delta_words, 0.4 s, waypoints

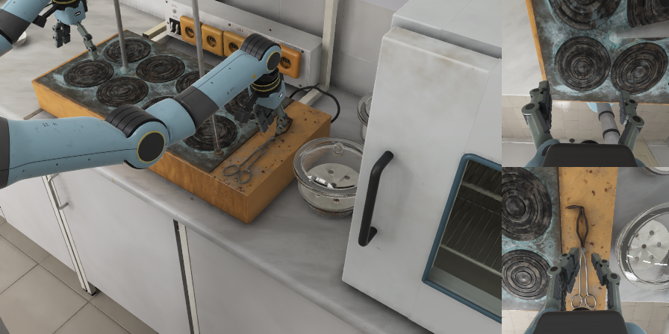R 45 830 1035, 14 97 20, 83 -1 -55, 23. L -466 795 1315, 0 100 0, 80 0 -60, 104. Camera 1834, -1 68 73, 100 1 0

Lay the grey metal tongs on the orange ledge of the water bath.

R left 17 up 35 near 52 tipaway 0 open 22 L right 0 tipaway 0
